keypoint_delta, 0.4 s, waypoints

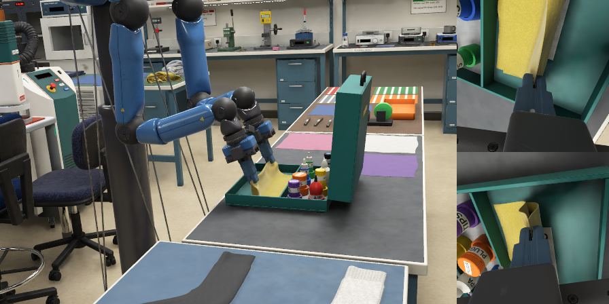R 42 513 1482, 33 94 -11, -89 35 31, 2. L 107 513 1665, 34 93 -11, -88 36 31, 2. Base. Camera 586, -2 28 96, 100 6 0

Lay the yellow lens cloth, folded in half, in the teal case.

R481525506495503504502500501 L481525507501500499493503501 B500500500
